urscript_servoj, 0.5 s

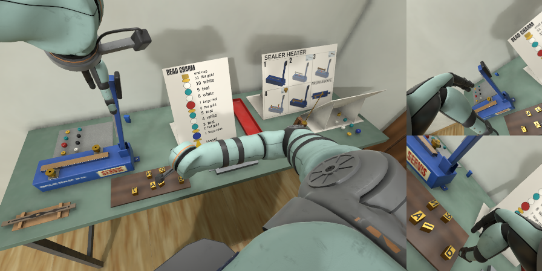R joints 31 49 -56 123 49 -110 121, 400 -196 92, 0 0 -100, 95 -30 0, 22, tips 13 15 105, 13 63 105, 5 37 62. L joints 128 31 -92 97 115 -89 121, 434 -75 426, 0 0 -100, -100 0 0, 81, tips 13 10 103, 18 -89 104, 3 -90 105. Torso joints 334. Base. Camera 79 -49 661, 52 -40 -76, -59 -81 3
servoj([0.5472, 0.8487, -0.9753, 2.1382, 0.8478, -1.9134, 2.1166]) # right
rq_move(186) # right
set_thumb([0.013, 0.015, 0.105]) # right
set_index([0.013, 0.063, 0.105]) # right
set_middle([0.005, 0.037, 0.062]) # right
servoj([2.2394, 0.5342, -1.6091, 1.6987, 1.9994, -1.5477, 2.1129]) # left
rq_move(0) # left
set_thumb([0.013, 0.010, 0.103]) # left
set_index([0.018, -0.089, 0.104]) # left
set_middle([0.003, -0.090, 0.105]) # left
set_torso([0.334])
set_base([0.000, 0.000, 0.0000])

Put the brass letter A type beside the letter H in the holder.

servoj([0.6583, 0.5519, -1.0611, 1.9077, 0.8072, -2.0034, 2.1811]) # right
rq_move(187) # right
servoj([2.2409, 0.5324, -1.6087, 1.6979, 2.0006, -1.5483, 2.1140]) # left
set_base([0.000, 0.000, 0.0003])
